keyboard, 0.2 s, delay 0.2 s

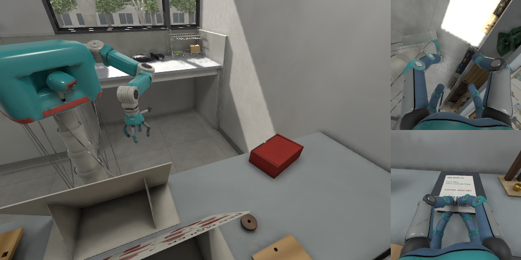R -619 555 47, 46 32 -82, -72 68 -14, 15, tips 0 -15 121, 13 0 121, 0 13 120, -12 0 120. L -280 509 698, 1 100 1, 100 -1 6, 78, tips 0 47 123, 45 0 123, 0 -45 123, -45 0 123. Base. Camera 630, 0 57 82, 100 0 0

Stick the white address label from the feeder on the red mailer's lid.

R> x15 thumb 0 -6 4 index 6 0 6 middle 0 7 6 ring -8 0 7 L> x3 index 3 0 0 middle 0 -3 0 ring -4 0 0
